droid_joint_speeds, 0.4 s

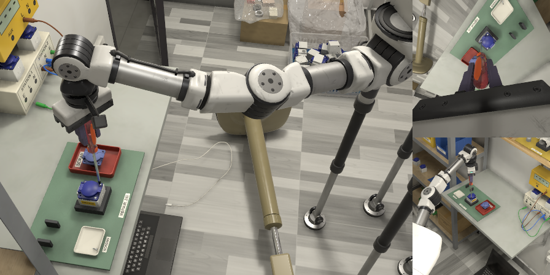R joints -16 97 68 36 -76 -105 42, 938 -16 256, 6 -2 -100, 87 49 4, 22. Torso joints 680. Base. Camera 883 662 1066, -18 -59 -79, -96 29 0

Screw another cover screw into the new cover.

[-0.01, 0.05, 0.14, -0.01, -0.14, 0.03, 2.02, 1.00, -0.004, 0.000, 0.000, 0.000]
